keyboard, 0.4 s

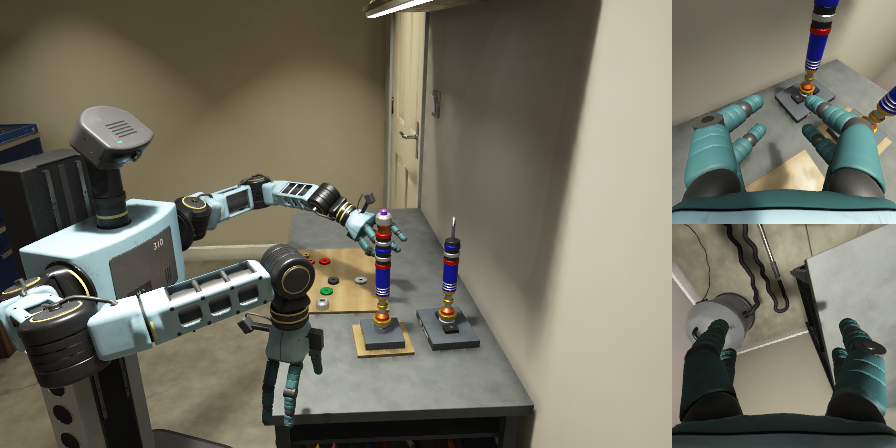R -81 550 658, 0 100 0, 31 0 95, 112, tips 19 -66 131, 19 66 131, -19 66 131, -19 -66 131. L 134 499 1115, 78 43 -44, -50 1 -87, 42, tips 19 29 131, 19 -29 131, -19 -29 131, -19 29 131. Base. Camera 658, -1 36 93, 100 2 0

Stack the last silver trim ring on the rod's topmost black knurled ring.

L> a45 f57 w63 k1 q5 l1
